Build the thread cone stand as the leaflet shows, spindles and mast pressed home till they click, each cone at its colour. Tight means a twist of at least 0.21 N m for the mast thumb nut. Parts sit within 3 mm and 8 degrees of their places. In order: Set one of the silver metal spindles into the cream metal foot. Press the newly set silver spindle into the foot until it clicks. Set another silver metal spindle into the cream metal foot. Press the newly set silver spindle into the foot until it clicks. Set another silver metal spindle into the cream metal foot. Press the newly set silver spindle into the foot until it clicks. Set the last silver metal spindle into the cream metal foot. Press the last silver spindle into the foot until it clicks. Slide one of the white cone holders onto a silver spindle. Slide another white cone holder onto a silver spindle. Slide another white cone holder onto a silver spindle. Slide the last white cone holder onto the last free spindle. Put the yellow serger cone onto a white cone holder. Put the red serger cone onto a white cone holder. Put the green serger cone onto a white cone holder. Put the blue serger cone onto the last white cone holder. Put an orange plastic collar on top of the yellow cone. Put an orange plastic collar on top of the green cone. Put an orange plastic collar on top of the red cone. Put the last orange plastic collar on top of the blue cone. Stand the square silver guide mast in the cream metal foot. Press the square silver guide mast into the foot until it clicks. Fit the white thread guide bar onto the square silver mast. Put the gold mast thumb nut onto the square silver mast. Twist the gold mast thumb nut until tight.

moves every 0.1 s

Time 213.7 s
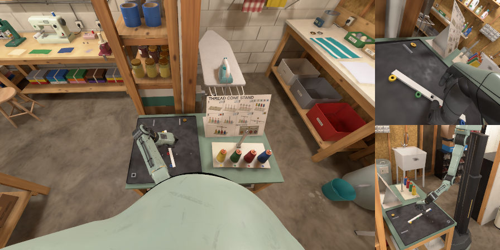C554 R468720368500600500597500526028t522524629i522589630m507552589r487548580e481657280 E512554

hold
hold
hold
R500501500
hold
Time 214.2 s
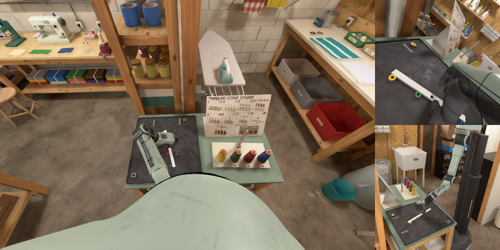C554 R468720368500600500597500526028t522524629i522589630m507552589r487548580e481657280 E512554

hold
hold
R501509500501500497500t500503500i500497500
R502519500502499495500t500505500i500495500
R502520500502499495500
